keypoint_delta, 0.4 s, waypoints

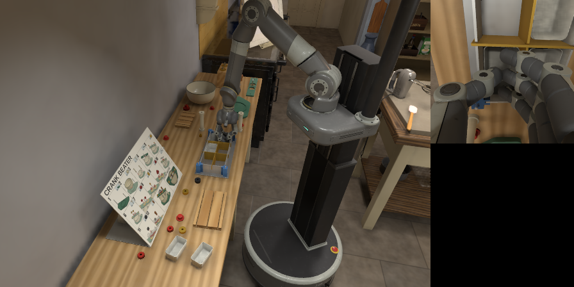R 66 972 1331, -5 100 1, -98 -5 18, 0, tips 0 -11 176, 30 5 177, 0 8 179, -30 5 177. Base. Camera 1036, 1 61 79, 100 -1 0

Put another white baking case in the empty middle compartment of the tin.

R500490501t500503498i500500500m500497499r500500500 B500500500
